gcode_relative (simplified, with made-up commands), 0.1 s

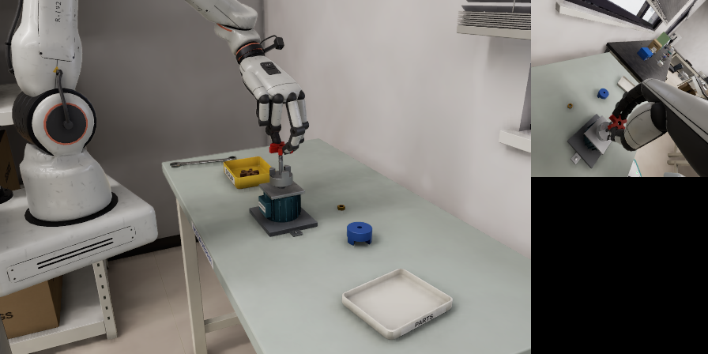R 503 -116 993, -1 0 -100, -2 -100 1, 27, tips 22 44 176, 33 89 177, 9 95 177, -14 61 79, -31 60 72. Camera -153 -892 1314, 57 73 -37, 78 -62 -4

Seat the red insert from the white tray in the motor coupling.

G91 G1 X0.0 Y0.0 Z0.0 A0.0 B0.0 C0.0 S11.5
